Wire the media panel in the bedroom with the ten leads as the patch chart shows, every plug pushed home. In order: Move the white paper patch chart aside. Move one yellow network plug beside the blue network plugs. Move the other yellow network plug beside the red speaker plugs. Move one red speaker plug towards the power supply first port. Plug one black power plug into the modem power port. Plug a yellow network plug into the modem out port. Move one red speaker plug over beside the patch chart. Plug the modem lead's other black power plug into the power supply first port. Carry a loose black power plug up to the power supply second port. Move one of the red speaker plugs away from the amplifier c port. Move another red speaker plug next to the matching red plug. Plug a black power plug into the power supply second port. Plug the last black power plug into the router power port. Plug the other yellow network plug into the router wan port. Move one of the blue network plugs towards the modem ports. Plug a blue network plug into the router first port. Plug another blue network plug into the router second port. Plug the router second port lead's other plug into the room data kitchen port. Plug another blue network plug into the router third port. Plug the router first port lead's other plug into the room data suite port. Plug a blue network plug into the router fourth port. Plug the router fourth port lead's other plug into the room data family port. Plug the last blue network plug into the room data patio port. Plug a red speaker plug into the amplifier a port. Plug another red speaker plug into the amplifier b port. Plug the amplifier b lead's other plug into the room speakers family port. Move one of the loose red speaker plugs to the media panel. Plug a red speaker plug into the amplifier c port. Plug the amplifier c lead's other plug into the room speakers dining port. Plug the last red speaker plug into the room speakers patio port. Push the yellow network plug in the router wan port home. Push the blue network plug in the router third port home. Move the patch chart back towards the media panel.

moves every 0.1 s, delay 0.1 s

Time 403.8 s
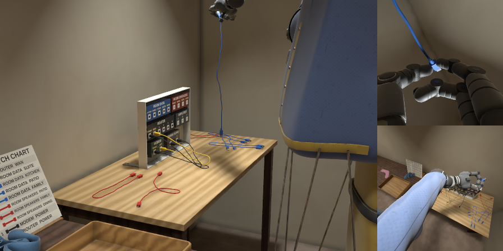C514 R540500859476521595414450490000t500474666i515501671m485475619e657430749

hold
hold
hold
hold
hold
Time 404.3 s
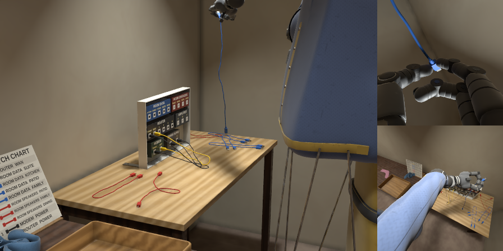C514 R540500859476521595414450490000t500474666i515501671m485475619e657430749

hold
hold
hold
hold
hold
